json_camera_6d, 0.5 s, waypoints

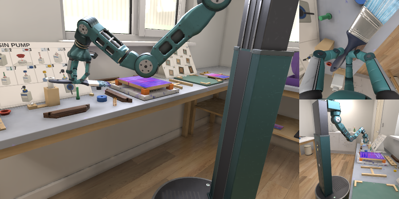R -318 -79 869, -21 95 21, 52 29 -80, 7, tips 0 -23 151, 5 3 148, -5 3 149. Base. Camera 1086, 5 -95 -31
{"arm": {"position": [-0.318, -0.079, 0.869], "rotation": [0.829, 0.064, 0.556, 0.517, 0.292, -0.805], "gripper": 0.007, "thumb": [0.000, -0.023, 0.151], "index": [0.005, 0.003, 0.148], "middle": [-0.005, 0.003, 0.149]}, "base": [0.000, 0.000, 0.000]}

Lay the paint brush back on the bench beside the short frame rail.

{"arm": {"position": [-0.370, -0.012, 0.829], "rotation": [0.688, -0.111, 0.717, 0.723, 0.194, -0.663], "gripper": 0.024, "thumb": [0.000, 0.006, 0.134], "index": [-0.022, -0.013, 0.122], "middle": [0.025, -0.015, 0.121]}, "base": [0.000, 0.000, 0.000]}
